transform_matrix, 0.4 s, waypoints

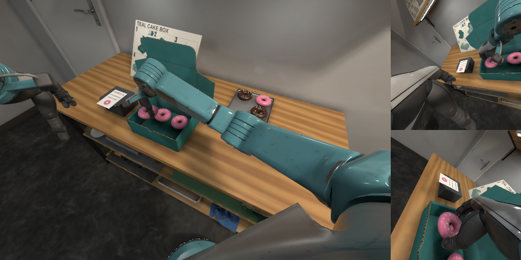R 633 -21 118, 0 0 -100, 98 20 0, 59, tips 15 9 125, 21 84 125, 4 81 125. L 500 158 273, 0 0 -100, -100 0 0, 96, tips 15 12 123, 21 -106 124, 4 -106 125. Base. Camera 155 -28 536, 59 -24 -77, -37 -93 0
right matrix: -0.198 0.980 0.003 0.633 0.980 0.198 -0.002 -0.021 -0.002 0.003 -1.000 0.118; gripper: 0.059; thumb: 0.015 0.009 0.125; index: 0.021 0.084 0.125; middle: 0.004 0.081 0.125
left matrix: 0.000 -1.000 -0.001 0.500 -1.000 0.000 0.000 0.158 0.000 0.001 -1.000 0.273; gripper: 0.096; thumb: 0.015 0.012 0.123; index: 0.021 -0.106 0.124; middle: 0.004 -0.106 0.125
base: 0.000 0.000 0.000

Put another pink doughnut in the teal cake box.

right matrix: -0.197 0.980 0.003 0.634 0.980 0.197 -0.001 -0.023 -0.002 0.003 -1.000 0.067; gripper: 0.044; thumb: 0.016 0.017 0.124; index: 0.021 0.078 0.125; middle: 0.004 0.078 0.125
